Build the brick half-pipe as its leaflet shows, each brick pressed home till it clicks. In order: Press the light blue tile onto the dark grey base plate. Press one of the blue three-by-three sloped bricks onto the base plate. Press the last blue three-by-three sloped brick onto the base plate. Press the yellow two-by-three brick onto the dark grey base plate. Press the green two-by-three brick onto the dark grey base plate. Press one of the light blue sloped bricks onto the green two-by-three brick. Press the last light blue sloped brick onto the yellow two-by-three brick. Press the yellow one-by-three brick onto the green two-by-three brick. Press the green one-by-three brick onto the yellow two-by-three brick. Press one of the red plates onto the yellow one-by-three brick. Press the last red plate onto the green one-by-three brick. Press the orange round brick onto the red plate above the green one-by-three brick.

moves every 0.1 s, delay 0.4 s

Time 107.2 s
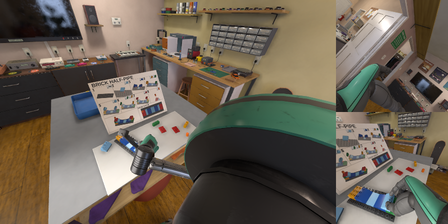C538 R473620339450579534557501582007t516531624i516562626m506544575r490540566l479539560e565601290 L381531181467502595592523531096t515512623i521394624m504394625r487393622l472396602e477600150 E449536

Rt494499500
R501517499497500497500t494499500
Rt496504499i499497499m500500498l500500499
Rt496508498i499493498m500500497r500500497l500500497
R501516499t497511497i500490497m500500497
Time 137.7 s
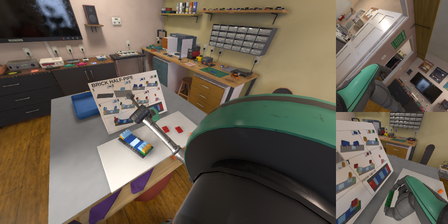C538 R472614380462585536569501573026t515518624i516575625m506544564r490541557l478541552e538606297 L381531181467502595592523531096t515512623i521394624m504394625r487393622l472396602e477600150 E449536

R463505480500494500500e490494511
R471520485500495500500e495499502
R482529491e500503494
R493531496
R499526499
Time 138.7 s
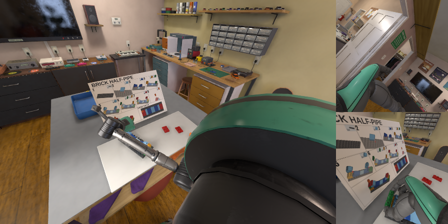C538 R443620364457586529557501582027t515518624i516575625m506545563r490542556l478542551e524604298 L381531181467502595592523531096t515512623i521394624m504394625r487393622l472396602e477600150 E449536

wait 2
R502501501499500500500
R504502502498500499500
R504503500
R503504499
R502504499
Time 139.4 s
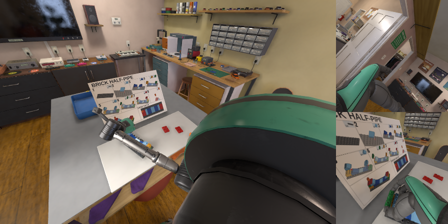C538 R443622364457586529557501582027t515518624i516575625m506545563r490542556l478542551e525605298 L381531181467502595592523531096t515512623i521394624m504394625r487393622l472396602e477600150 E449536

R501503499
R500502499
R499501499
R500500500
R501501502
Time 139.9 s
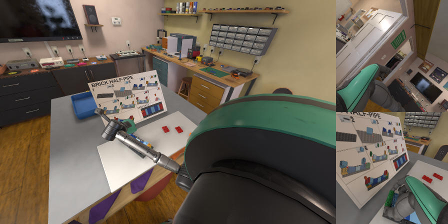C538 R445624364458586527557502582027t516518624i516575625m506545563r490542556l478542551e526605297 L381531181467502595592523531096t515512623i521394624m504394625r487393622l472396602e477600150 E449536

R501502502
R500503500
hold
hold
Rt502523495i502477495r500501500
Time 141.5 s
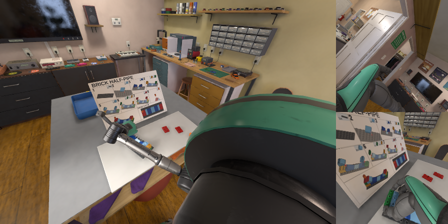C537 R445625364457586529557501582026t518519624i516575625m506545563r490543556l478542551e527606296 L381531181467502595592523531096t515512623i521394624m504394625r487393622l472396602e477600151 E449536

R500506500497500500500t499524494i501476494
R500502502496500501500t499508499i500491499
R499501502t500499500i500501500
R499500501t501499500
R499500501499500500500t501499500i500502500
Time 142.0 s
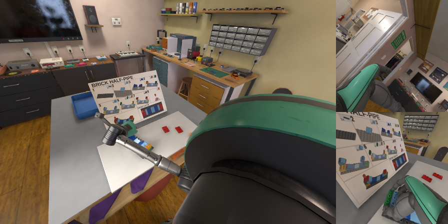C537 R445626364459586531557498582026t519519624i517575625m506545563r490543556l478542551e527606297 L381531181467502595592523531096t515512623i521394624m504394625r487393622l472396602e477600151 E449536

R500499501t501499500i501502500
R500495500t500494500i500506500m500499502r500499501l500499501
R500491500t498492500i499508500m500499505r500500503e500498505
R500487500t497494500i499505500m500500506r500499504l501498505
R501483500t497498500i499501500m500500506r500497504l500499504
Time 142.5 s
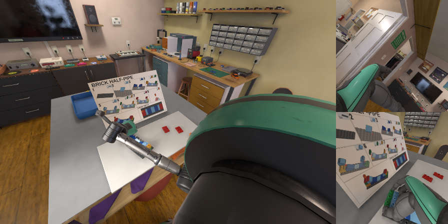C538 R445625364458586528557501582030t518516625i516577625m506545563r490543556l478542551e527605296 L381531181467502595592523531096t515512623i521394624m504394625r487393622l472396602e477600150 E449536

R502481501m500500506r500498506l500499503
R504482502499498499500m500499505l501498503
R513486505498493496500r500500504l501499503
R523491507497488494500
R528496509497484493500m500500501
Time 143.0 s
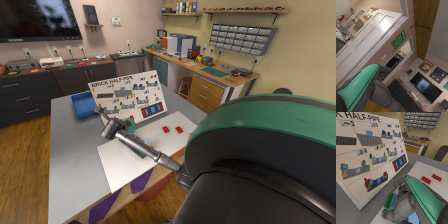C538 R445620364458586528557502582040t516509625i516584625m506545569r490541560l479540555e526605298 L381531181467502595592523531096t515512623i521394624m504394625r487393622l472396602e477600150 E449536

R530498510497483493500r500500501l500500501
R527499509498485493500l500500501
R521500506498488494500e525494509
R511500504499494497500
R503500501500498499500
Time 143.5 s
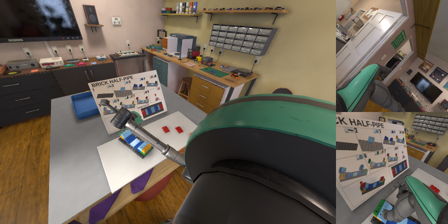C538 R454614366461590518543501590039t515510625i515584625m506544574r490540565l479539558e534604302 L381531181467502595592523531096t515512623i521394624m504394625r487393622l472396602e477600150 E449536

R500500500
hold
hold
Rt500498500i500503500
Rt499491501i499511501
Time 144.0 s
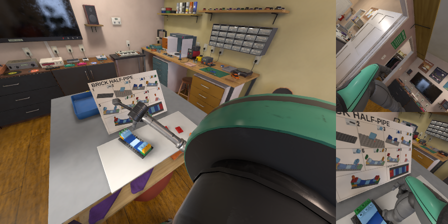C538 R463613369466594509526500596039t515510625i515584625m506544574r490540566l479539559e544602305 L381531181467502595592523531096t515512623i521394624m504394625r487393622l472396602e477600150 E449536

Rt500484500i500515500
Rt500482498i500516498
Rt500487498i500511498
Ri500507498
hold
hold
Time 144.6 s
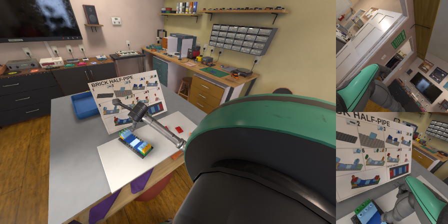C538 R463613369466594509526500596057t515498625i515597626m506544574r490540566l479539559e544601305 L381531181467502595592523531096t515512623i521394624m504394625r487393622l472396602e477600150 E449536

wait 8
R503493501500499499500t500505502i500495502
R507488502499497498500
R515491505499492497500
R522498507499487494500i500496500
R527503508499485493500t500506500i500492500
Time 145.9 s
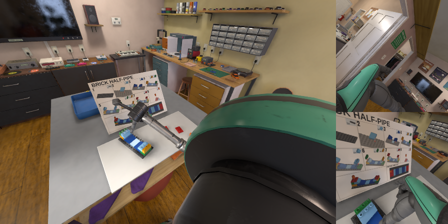C538 R463613369466594509526500596072t515488623i515606623m506544574r490540566l479539559e544602305 L381531181467502595592523531096t515512623i521394624m504394625r487393622l472396602e477600150 E449536

R529506509499484492500t500510500i500489498
R530507509500483492500t500510498i500488492
R530508508500483492500t500509493i500489488
R529510508500483492500t500510487i500496492
R530511508501484492500t500504494i500498494
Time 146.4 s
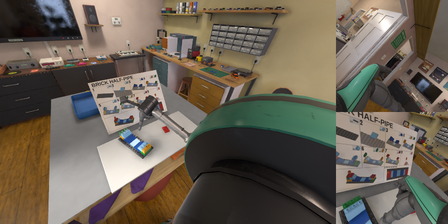C538 R473611372473596503509500600061t515494625i515597625m506544574r490540566l479539559e553598308 L381531181467502595592523531096t515512623i521394624m504394625r487393622l472396602e477600150 E449536

R530512508502484492500t500503493i500499497
R529513508503484493500t500502498i500496497
R526517507502486493500t499502496i500500499
R521520505502488494500t500501498
R513520503502493497500
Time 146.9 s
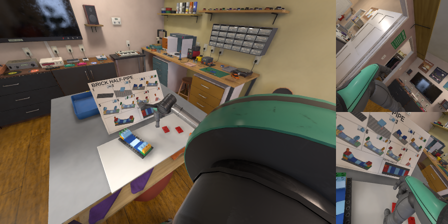C538 R489616376489599497477500597037t515511615i515583614m506544574r490540566l479539559e569591308 L381531181467502595592523531096t515512623i521394624m504394625r487393622l472396602e477600150 E449536

R505517501501497499500
R501510500
hold
hold
hold
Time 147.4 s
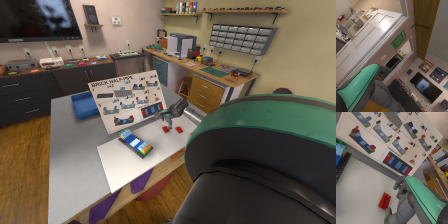C538 R502625380500600500455500589035t515513611i515581612m506544574r490540566l479539559e578587304 L381531181467502595592523531096t515512623i521394624m504394625r487393622l472396602e477600150 E449536

hold
R500504500
R500509499
R501512499499500500500
R501513499
R500511500e501499499
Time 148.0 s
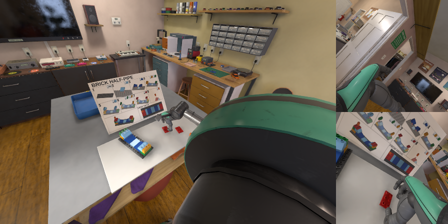C538 R502628380500600500454500589035t515513611i515581612m506544574r490540566l479539559e578587304 L381531181467502595592523531096t515512623i521394624m504394625r487393622l472396602e477600150 E449536

R500508500
hold
R500503500
Rt501502497i501497496
Rt501504495i501495496
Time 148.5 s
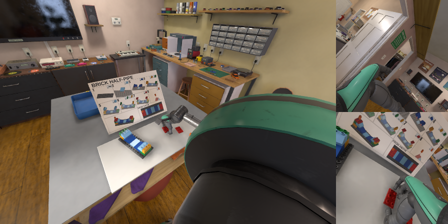C538 R502634380500600499454501589035t515513611i515581612m506544574r490540566l479539559e578588303 L381531181467502595592523531096t515512623i521394624m504394625r487393622l472396602e477600150 E449536

Rt501504496i501495497
Rt500505498i500496499
Rt500505500i500495500
Rt500504500i500495500
Rt500502499i500498499
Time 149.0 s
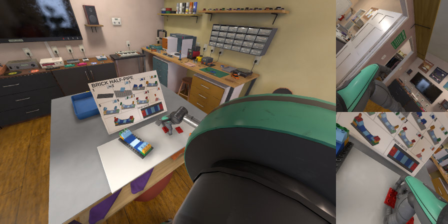C538 R502636380501600499454501589030t516516607i516577608m506544574r490540566l479539559e578588303 L381531181467502595592523531096t515512623i521394624m504394625r487393622l472396602e477600150 E449536

Rt501504498i501496498m500500497r500500498l500501499
Rr500500497l501501498
Rt500505499i501494499m500500497l501500497
Ri501493499m500500497r500500497l501500497
Rt499506499i501492498m500500497r500500497
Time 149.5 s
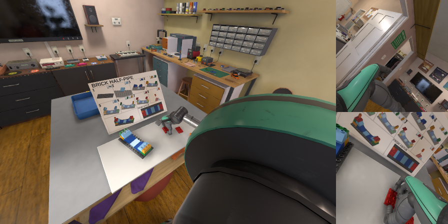C538 R502636380500600500454501589026t516518607i516575608m506544574r490540566l479539559e578588303 L381531181467502595592523531096t515512623i521394624m504394625r487393622l472396602e477600150 E449536

R500499500t500507498m500500497r500500497l500500498
R500494499500499500500t500508498i501492498m500500497r500500497l500500498
R499488498500497500500
R497485495500492500500m500500497r500501497l500501498
R494485492500487500500
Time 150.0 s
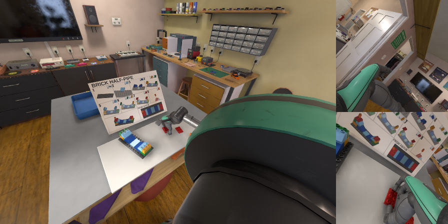C538 R502635380500600500454501589026t516518607i517575608m506544569r490540561l479539555e578588303 L381531181467502595592523531096t515512623i521394624m504394625r487393622l472396602e477600150 E449536

R493488489500484500500m500500497
R493492488500482500500m500501498r499501499l500501499
R492494488500481501500
R492494488499482501500
R492494488499482500500r500501499l500501499
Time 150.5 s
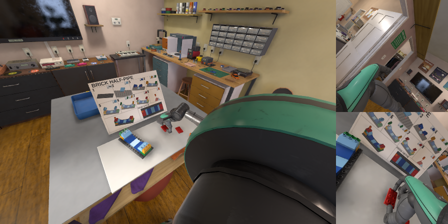C538 R501630377501600500444501583026t516518607i516575608m506544565r491541558l479540552e580585304 L381531181467502595592523531096t515512623i521394624m504394625r487393622l472396602e477600150 E449536

R492495488500481500500
R492496488500481500500
R492496488500482500500
R492496488499482501500
R492496488499482501500
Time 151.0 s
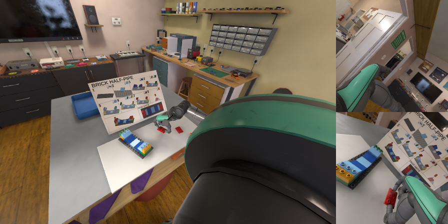C538 R497626370501600500419501559027t516518607i516575608m506545563r490542557l478541551e584579307 L381531181467502595592523531096t515512623i521394624m504394625r487393622l472396602e477600150 E449536

R492496488500481500500
R492496488500481500500
R492497488500482500500
R492497488500482500500
R492497487499481500500
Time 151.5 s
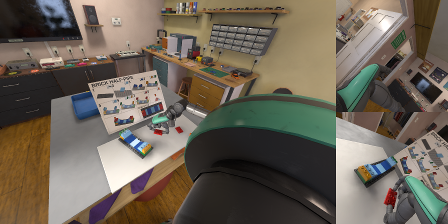C538 R492624363500600500403500523027t516518607i516575608m506545563r490542556l478542551e584575312 L381531181467502595592523531096t515512623i521394624m504394625r487393622l472396602e477600150 E449536

R492496488499481500500
R492497488500482500500
R492497488500482500500
R492497487499482500500
R492497487499482500500
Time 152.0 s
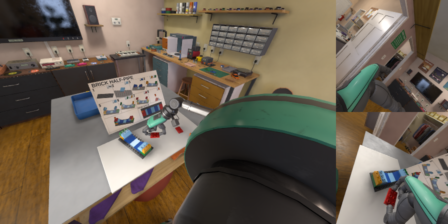C538 R487622356501600500401501487027t516518607i516575608m506545563r490542556l478542551e582571318 L381531181467502595592523531096t515512623i521394624m504394625r487393622l472396602e477600150 E449536

R492497488500481501500
R492497488500481501500
R492498488500482500500
R491498488500482500500
R491498487499482500500
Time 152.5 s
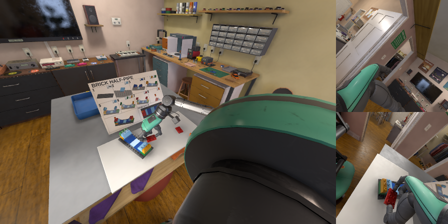C538 R483621349501600500411501454027t516518607i516575608m506545563r490542556l478542551e576570324 L381531181467502595592523531096t515512623i521394624m504394625r487393622l472396602e477600150 E449536

R492500488499483500500
R494503491500486500500
R496505494500491500500
R499504497500496500500
hold
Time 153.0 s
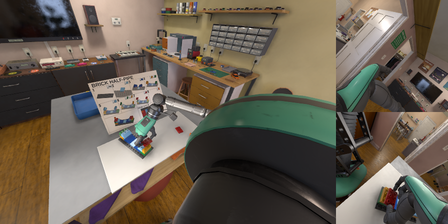C538 R478620342500600500433500426027t516518607i516575608m506545563r490542556l478542551e568572328 L381531181467502595592523531096t515512623i521394624m504394625r487393622l472396602e477600150 E449536

R500500500
hold
hold
R501501500
R501502500
R501503501
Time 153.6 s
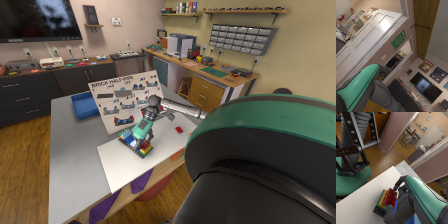C538 R477621340500600500442500419027t516518607i516575608m506545563r490542556l478542551e564574329 L381531181467502595592523531096t515512623i521394624m504394625r487393622l472396602e477600150 E449536

R501504500
R500503500
R500502500
R500502499
R501501499
R501501500
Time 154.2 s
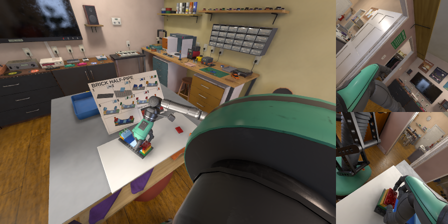C538 R477623340500600500442500419027t516518607i516575608m506545563r490542556l478542551e564575328 L381531181467502595592523531096t515512623i521394624m504394625r487393622l472396602e477600150 E449536

R500501502
R499501502
R498501501
R499501499
R500501498
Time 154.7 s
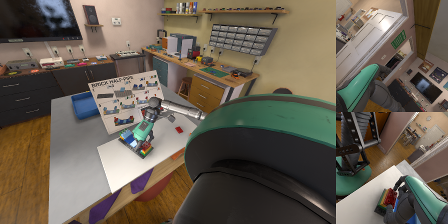C538 R478624340500600500442500419027t516518607i516575608m506545563r490542556l478542551e564575328 L381531181467502595592523531096t515512623i521394624m504394625r487393622l472396602e477600150 E449536

R500502499
R501502500
hold
hold
R500503500t500510498i501489497r500501500
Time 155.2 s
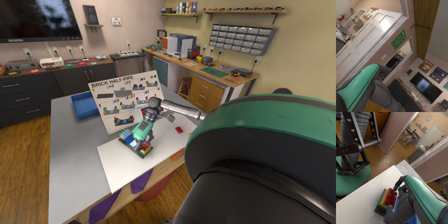C538 R477624340500600500442500419027t516518607i516575608m506545563r490542556l478542551e564575328 L381531181467502595592523531096t515512623i521394624m504394625r487393622l472396602e477600150 E449536

R500504500t501516496i503484494m500500501l500500501
R501507500t501520494i503480492
R501510499t502521493m500501500
R501515499m500500499l501500500
R501517498
R502518498
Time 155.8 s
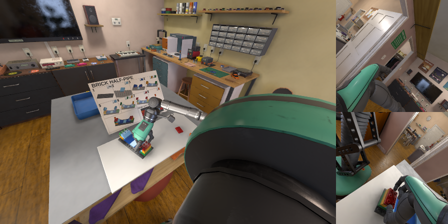C538 R477624340499600500441500419027t516518607i517575608m506545564r490543556l478542551e564575328 L381531181467502595592523531096t515512623i521394624m504394625r487393622l472396602e477600151 E449536

R502519499498500499500
R502516500497500500500
R502513500497501500500
R502513500
R502513500499500499500
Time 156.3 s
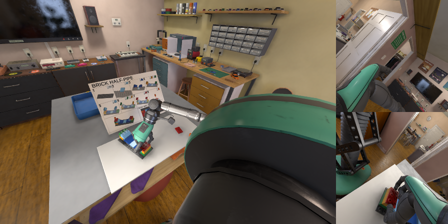C537 R477626340499600501442500419026t517519606i516577606m506545563r490543556l478542551e564576328 L381531181467502595592523531096t515512623i521394624m504394625r487393622l472396602e477600151 E449536

hold
hold
R501508500501500498500t501510498i502488498
R500503501502500497500t499500500i500499500
R500501501t499499500i500501501
R500500501t499498500i499502503
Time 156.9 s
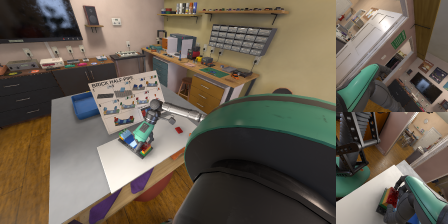C537 R477626340497600498441497419026t517519606i516577606m506545563r490543556l479542551e564577328 L381531181467502595592523531096t515512623i521394624m504394625r487393622l472396602e477600151 E449536

Rt500497501i499501504
R500499500i499501504
R500495500t500498501
R500491500t500499502m500500501
R498491500t499498502i500500499m500499505r500498504l500499501
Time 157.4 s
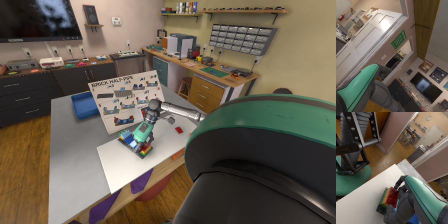C538 R477626340500600500441500419029t516518606i516579607m506545563r490543556l479542551e564576328 L381531181467502595592523531096t515512623i521394624m504394625r487393622l472396602e477600150 E449536

R497494500m500500506r500499504l501497503
R498497500m500500506r500497505l501497504
Rm500500506r500499506l500499505
Rt500499500m500499505l500500504
Rt501505497i501495497m500499504r500500504l500500504
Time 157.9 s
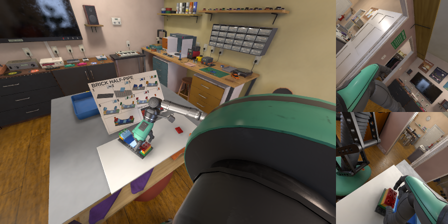C538 R477623340500600500441500419032t516515609i515580611m506544564r490542557l478542552e564575328 L381531181467502595592523531096t515512623i521394624m504394625r487393622l472396602e477600150 E449536

Rt502511498i502489498
Rt502511498i502489499
Rt501511499i501490500
hold
Ri500496500
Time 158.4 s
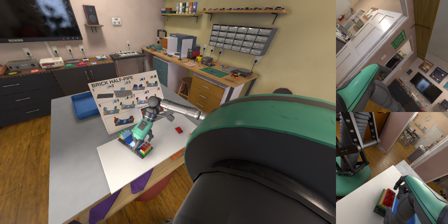C538 R477623340500600500441500419031t516515609i516579609m506543574r490540565l479539558e563575328 L381531181467502595592523531096t515512623i521394624m504394625r487393622l472396602e477600150 E449536

Rt500496500i501497499
Rt500500498i502491496m500500498r500500498l500500498
Rt501500500i500499500m500501500r499500500l501500500
Rt500503500l500500501
Rt500504499i500499500m500500499r500500499l500501500
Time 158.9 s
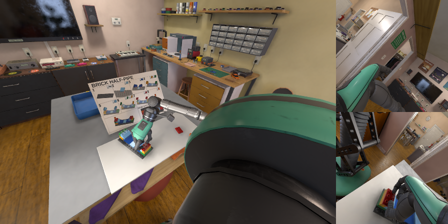C538 R477623340500600500441500419010t517529606i517565608m506543574r490540566l479539560e563575328 L381531181467502595592523531096t515512623i521394624m504394625r487393622l472396602e477600150 E449536

Rt500501500i500502500m500500501r501500500l500500501
hold
R500501500t500499501i499503501m500500501r500500501
R500504499
R500508499
